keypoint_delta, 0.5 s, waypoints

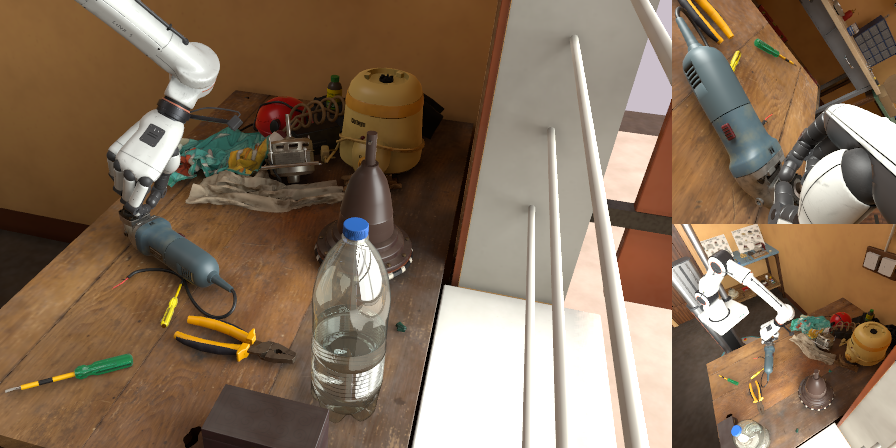R -356 684 1034, -27 96 10, -37 -1 -93, 0, tips 24 56 155, 27 77 156, 9 62 96, -14 57 87, -30 57 78. Base. Camera 1511, 2 56 83, 100 -3 0

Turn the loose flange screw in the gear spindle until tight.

R500501499499500501499500501t500501499i500499499m500500497r500501497l499501498 B500500500
